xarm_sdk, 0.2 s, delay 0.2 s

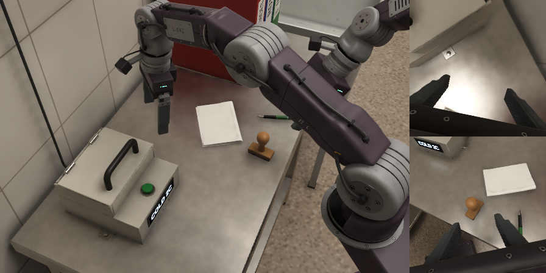R 373 154 119, 8 53 -85, 99 -14 0, 64. L 514 451 97, 0 9 -100, 100 1 0, 104. Camera -244 612 856, 63 -24 -74, -36 -93 0
right.set_servo_cartesian([373.0, 153.8, 119.3, 179.8, -32.3, 81.8])
right.set_gripper_position(495)
left.set_servo_cartesian([514.2, 451.2, 96.8, 179.9, -4.9, 90.7])
left.set_gripper_position(806)

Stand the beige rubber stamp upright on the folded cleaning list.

right.set_servo_cartesian([368.9, 202.0, 101.8, 180.1, -31.3, 84.9])
left.set_servo_cartesian([514.3, 451.7, 96.2, 180.0, -4.9, 90.7])
